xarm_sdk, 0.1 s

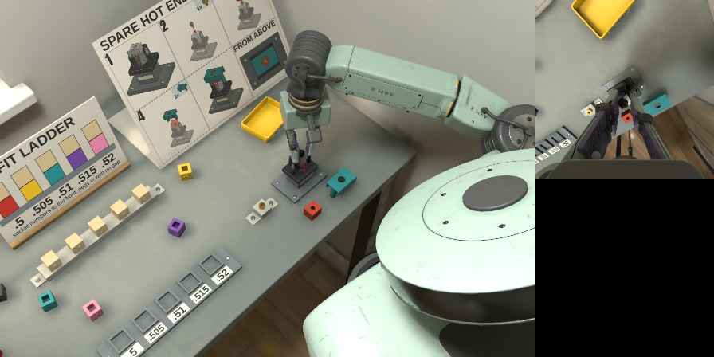R 608 -119 912, 0 0 -100, -39 -92 0, 19. Base. Camera 8 360 1919, 47 -31 -82, -55 -83 0
arm.set_servo_cartesian([607.6, -118.7, 911.9, -179.9, 0.1, -23.1])
arm.set_gripper_position(135)
base.move(0.0, 0.0, 0.0)

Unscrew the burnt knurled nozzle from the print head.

arm.set_servo_cartesian([606.7, -118.1, 911.9, -179.9, 0.1, -53.6])
arm.set_gripper_position(177)
